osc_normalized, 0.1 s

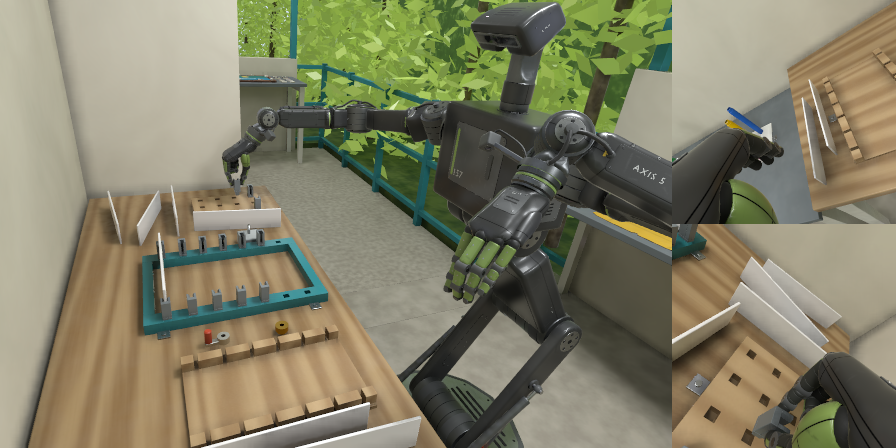R 538 -563 940, 1 -1 -100, 100 1 1, 5, tips 15 32 125, 16 61 126, 6 44 67, -10 41 59, -22 40 53. L 349 338 1106, 0 0 -100, -97 -25 0, 96, tips 15 12 123, 21 -106 124, 4 -106 125, -13 -107 122, -28 -104 102. Base. Camera 768 747 1434, -37 -82 -43, -92 38 7

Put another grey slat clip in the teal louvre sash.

[-0.002, 0.089, 0.048, 0.006, 0.001, 0.000, 1.00, 0.000, 0.000, 0.000, 0.000, 0.000, 0.000, 0.000, 0.000, 0.000, 0.000, 0.005, -0.006, -0.002, 0.006, -0.006, 0.000, 0.000, 0.000, 0.000, 0.000, 0.000, -1.00, 0.000, 0.000, 0.000, 0.000, 0.000, 0.000, 0.000, 0.000, 0.000, 0.000, 0.000, 0.000, 0.000, 0.000, 0.000, 0.000, 0.000, 0.000]
